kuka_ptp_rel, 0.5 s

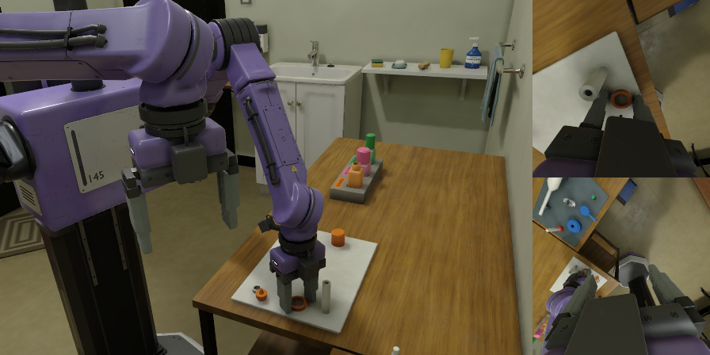R joints 138 20 50 72 102 110 -160, 556 -150 329, 0 0 -100, -36 -93 0, 94. L joints 130 -12 12 92 9 -43 12, 517 109 23, 0 0 -100, -31 -95 0, 47. Torso joints 685. Base. Camera 921 -404 595, -62 66 -43, 74 67 -3

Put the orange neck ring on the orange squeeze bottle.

R: PTP_REL {A1 0.03, A2 0.03, A3 0.01, A4 0.06, A5 0.00, A6 -0.02, A7 0.04}
L: PTP_REL {A1 0.92, A2 0.19, A3 0.18, A4 0.49, A5 0.19, A6 -0.52, A7 0.10}
L: GRIP(32.1)
